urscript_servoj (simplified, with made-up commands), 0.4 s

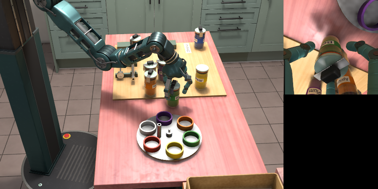R joints 13 41 85 17 -89 159, 620 -96 73, 0 0 -100, -97 -22 0, 73, tips 0 -45 152, 39 22 152, -39 22 152. Torso joints 635. Base. Camera 757 -1255 962, -18 77 -61, 98 22 -2
servoj([0.2336, 0.7226, 1.4804, 0.2901, -1.5572, 2.7780])
rq_move(129)
set_thumb([0.000, -0.045, 0.152])
set_index([0.039, 0.022, 0.152])
set_middle([-0.039, 0.022, 0.152])
set_torso([0.635])
set_base([0.000, 0.000, 0.0000])

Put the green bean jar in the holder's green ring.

servoj([0.2339, 0.7128, 1.4779, 0.2905, -1.5442, 2.7738])
rq_move(131)
set_thumb([0.000, -0.044, 0.152])
set_index([0.038, 0.023, 0.152])
set_middle([-0.038, 0.022, 0.153])
set_base([0.000, 0.000, -0.0001])
